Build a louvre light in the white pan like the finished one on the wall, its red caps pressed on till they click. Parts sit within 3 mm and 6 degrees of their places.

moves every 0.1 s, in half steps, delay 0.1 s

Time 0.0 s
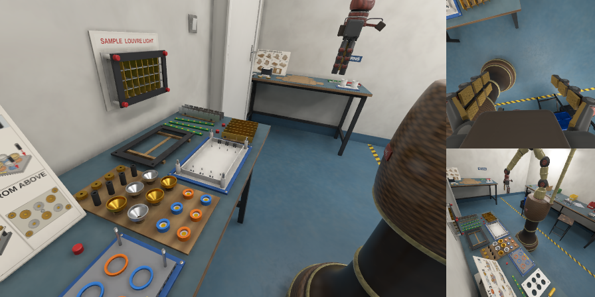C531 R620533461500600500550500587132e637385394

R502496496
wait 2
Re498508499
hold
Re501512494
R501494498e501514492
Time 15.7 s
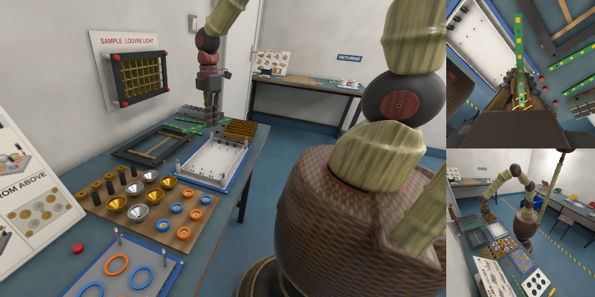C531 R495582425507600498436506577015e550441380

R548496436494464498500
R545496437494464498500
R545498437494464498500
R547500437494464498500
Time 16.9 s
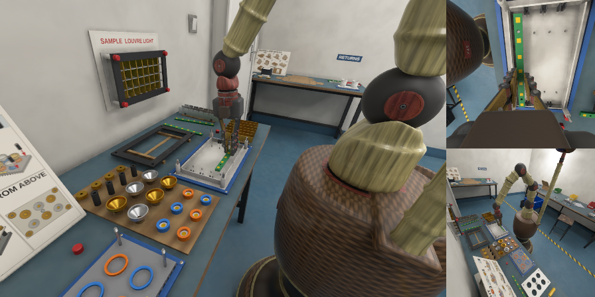C531 R512595400512599496407512535015e553439372

hold
hold
R502498501
hold
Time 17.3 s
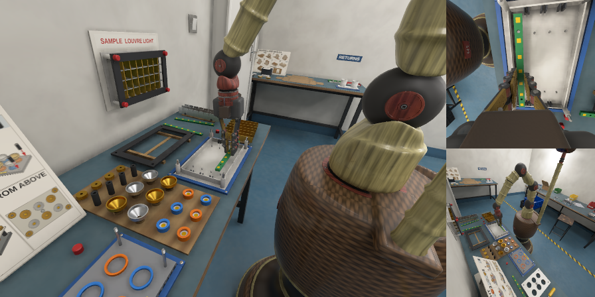C531 R512595400512599496407512535015e553439372

R504498502
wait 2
R502498501
hold
R502502501
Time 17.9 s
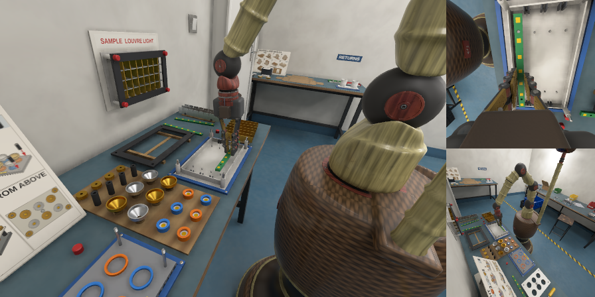C531 R512595400512599496407512535015e553439372

R503512499
R503520497499500502500
R503524497501498503500
R503518499
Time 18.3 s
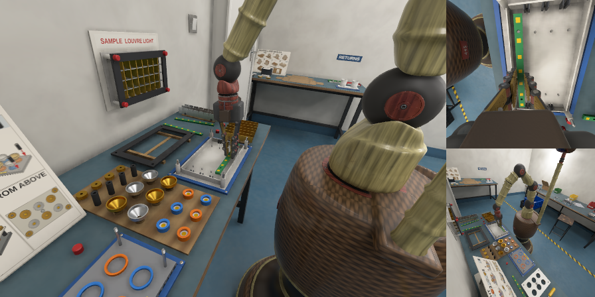C531 R513600400511599496407512535015e551442374

R503512499
R502508501
R502508501
R502506501
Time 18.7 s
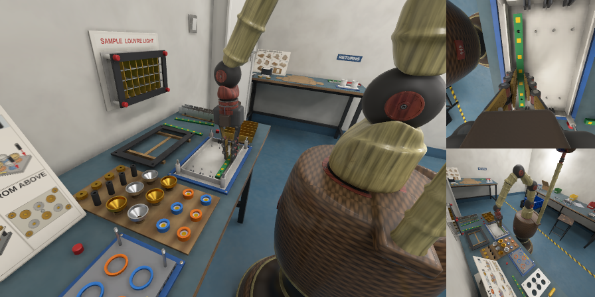C531 R513602400511599497407511535015e549443375

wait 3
R503500499499500502510
R503500499499500502506
hold
hold
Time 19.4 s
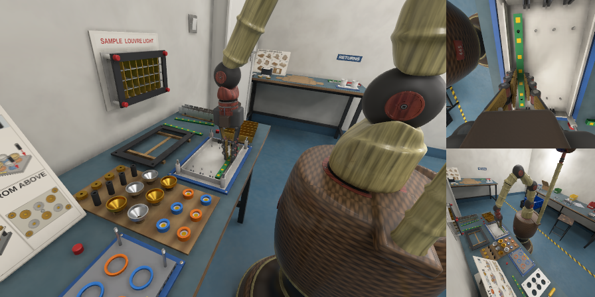C531 R513603400511599496407511535015e549443375

hold
hold
R505492498
R503478499
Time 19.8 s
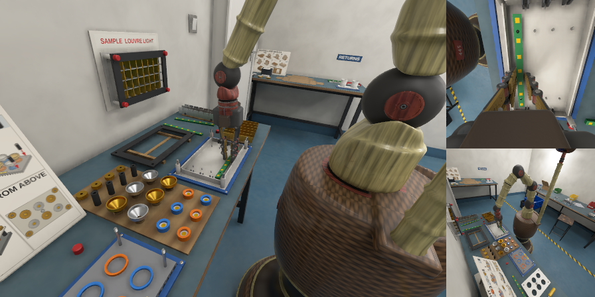C531 R512603400510599497407511535020e549443375

R500456500
R498432504
R491422520502508501505
R479428543502520501500
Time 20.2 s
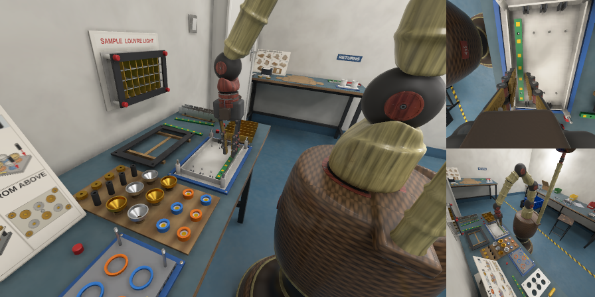C531 R512592401510599497407511536021e557437370

R466450564502530501500
R461478575504536500500
R459496578504538500500
R459498578504536502500
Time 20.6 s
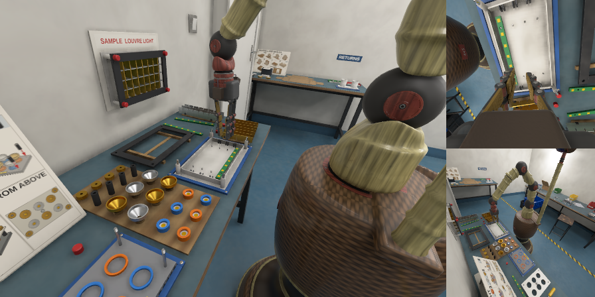C531 R504584414509600497418509556026e554438376

R462496577506536502500
R463496575506538502500
R460496577506538502500
R459498578506538502500
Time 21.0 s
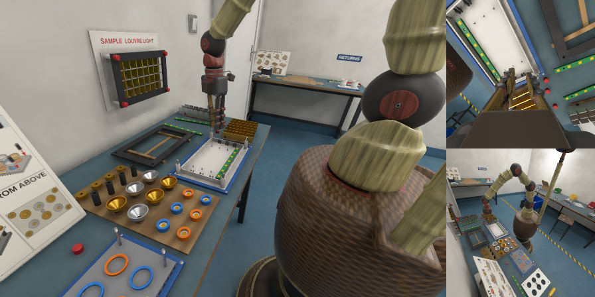C531 R495584431507600497437507577026e548444385

R460500577505536504500
R460498577505536504500
R460496577506538502500
R460496577506538502500
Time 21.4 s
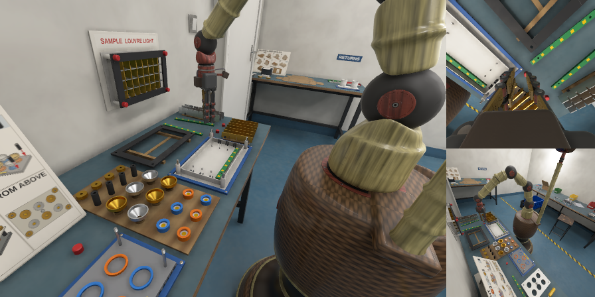C531 R486584448505600498460504592026e542450395

R460498577503536503500
R460498577503536503500
R460498577505538504500
R461496575505538504500
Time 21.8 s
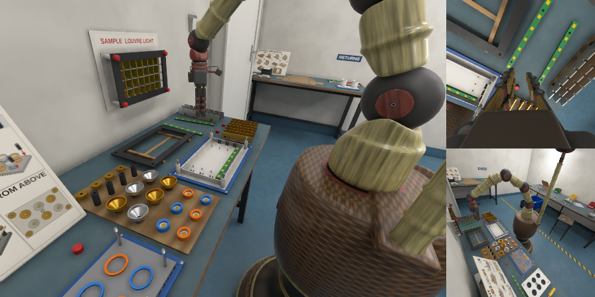C531 R477584465503600498488502599026e537459404

R461498575503536503500
R458504576503536503500
R465524565503532503500
R476552546503524503500
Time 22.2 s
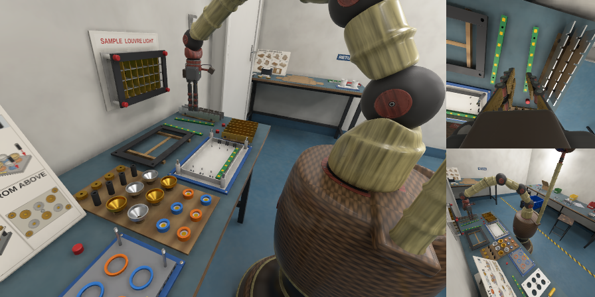C531 R468585482500600499515501599026e531471414

R487562525504514502500
R494550508502506501500
R499526497
hold
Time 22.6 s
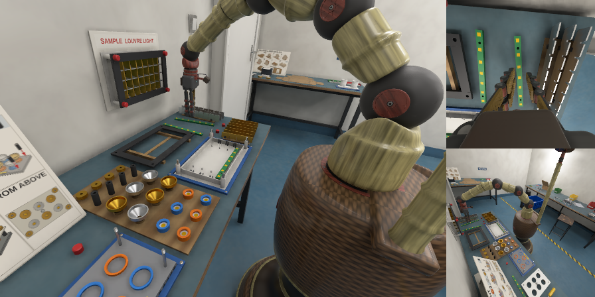C531 R465597487500600499525501597026e529480418

hold
R501496498
hold
R502504496
